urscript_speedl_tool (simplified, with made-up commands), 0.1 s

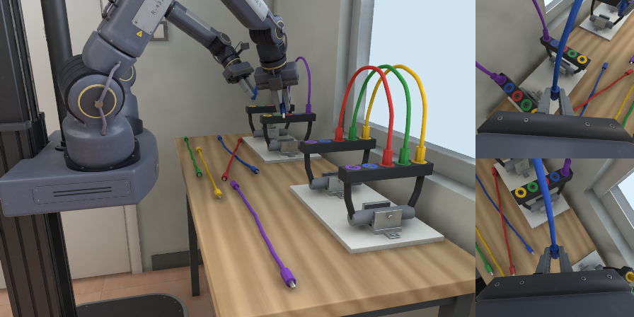R 125 171 1045, 24 91 35, 96 -16 -24, 15. L 52 173 1356, 54 77 -36, -66 12 -74, 15. Base. Camera 376, 0 30 96, 100 1 0

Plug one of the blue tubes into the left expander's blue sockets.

right: speedl(in_tool([0.223, 0.012, 0.103, -0.11, 0.47, 0.30]), a=5)
right: rq_move(255)
left: speedl(in_tool([-0.013, -0.182, -0.013, 0.06, 0.36, -0.21]), a=5)
left: rq_move(254)
set_base([0.000, 0.000, 0.00])
